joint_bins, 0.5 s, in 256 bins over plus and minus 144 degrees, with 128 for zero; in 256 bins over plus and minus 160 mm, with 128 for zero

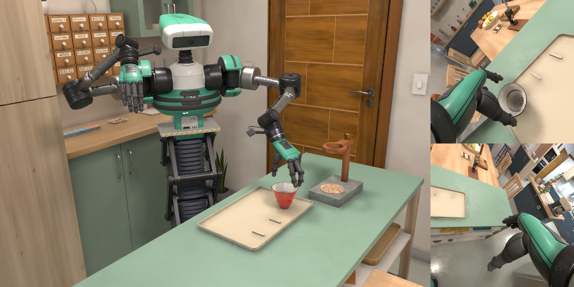R joints 84 60 -46 114 -108 100 -136, 465 -245 396, 0 0 -100, 100 0 0, 96, tips 15 -12 123, 21 106 124, 4 106 125, -13 107 122, -28 104 102. L joints 87 45 -97 88 50 -66 76, 605 234 118, 0 0 -100, -93 -37 0, 96, tips 15 10 123, 24 -103 125, 6 -104 125, -10 -40 66, -21 -39 60. Torso joints 339. Base. Camera 1775 -295 674, -92 22 -31, 24 97 -3

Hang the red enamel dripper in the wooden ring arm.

128 128 128 128 128 128 128 255 128 128 128 128 128 128 128 128 128 128 128 128 128 128 128 125 126 127 126 125 129 130 255 128 130 128 128 127 127 128 127 128 128 128 128 128 128 128 128 128 128 128
